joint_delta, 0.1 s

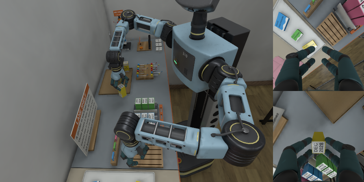R joints 110 49 -117 114 -83 74 37, 433 -186 967, 0 0 -100, -91 -41 0, 30, tips 19 -23 130, 19 24 131, -19 23 130, -19 -23 130. L joints 101 63 -99 101 -85 90 -119, 479 307 1017, 0 0 -100, -92 -40 0, 17, tips 19 16 131, 19 -16 131, -19 -17 131, -19 16 131. Torso joints 725. Base. Camera 490 596 1656, -14 -70 -70, -95 30 -12

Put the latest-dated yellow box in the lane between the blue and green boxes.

R520396542510552507789485t500507498i500487496m500488497r500511497 L500500500500500500500501t500500500i500500500m500501500r500499500 B500500500
